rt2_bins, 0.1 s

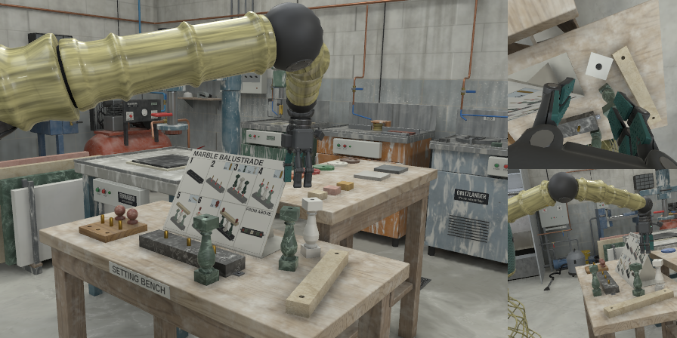R 890 -337 992, -2 1 -100, -65 -76 0, 68. Base. Camera -279 -959 1271, 82 54 -19, 55 -83 1

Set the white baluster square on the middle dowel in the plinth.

0 136 122 122 128 128 128 99 128 128 128
